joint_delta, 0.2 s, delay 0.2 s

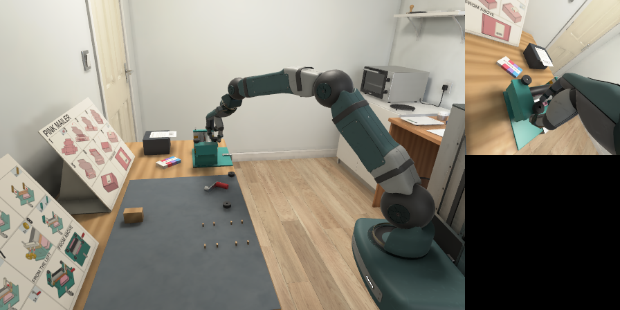R joints 43 37 67 39 0, 586 -467 121, 0 0 -100, 73 -68 0, 20, tips 15 23 124, 15 71 126, 7 43 73. Torso joints 470. Base. Camera 444 652 527, 6 -92 -39, -100 -7 1

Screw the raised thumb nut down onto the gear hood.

R493508484512503497t500503499i500496499m500500501 B500500500
